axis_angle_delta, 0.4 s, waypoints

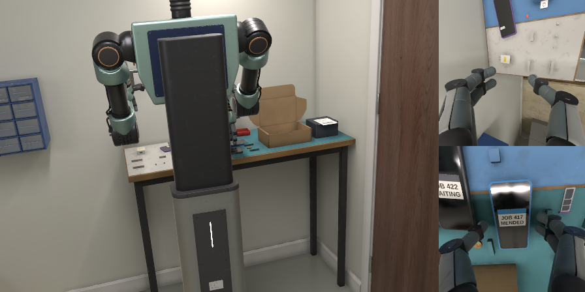R 571 -241 28, 0 0 -100, 100 6 0, 82, tips 0 -50 146, 12 49 147, -12 49 147. L 517 203 225, 37 -14 -92, -93 0 -37, 53, tips 0 36 145, 12 -35 146, -12 -35 146. Base. Camera -1301 148 639, 93 -16 -32, -20 -98 -8

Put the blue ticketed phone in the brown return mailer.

right position: 0.0 0.0 -1.6; rotation: -1.00 0.01 0.01 1.0; gripper: 8.3; thumb: 0.0 0.1 0.0; index: 0.0 0.0 0.0; middle: 0.0 0.1 0.0
left position: 0.0 0.0 0.0; gripper: 5.4; thumb: 0.0 0.0 0.0; index: 0.0 -0.1 0.0; middle: 0.0 -0.1 0.0
base: 0.0 0.0 0.0
